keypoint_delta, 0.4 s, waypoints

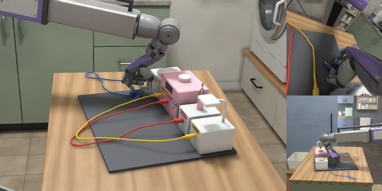R 8 640 1322, 9 98 -15, -90 15 41, 6, tips 18 30 104, 18 65 105, 7 36 87, -9 32 79, -18 32 70. Base. Camera 675, 2 44 90, 100 -4 0

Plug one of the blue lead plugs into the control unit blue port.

R504529498496502505486500505t500499501i500500500m500500500r500500499l500500500 B500500500
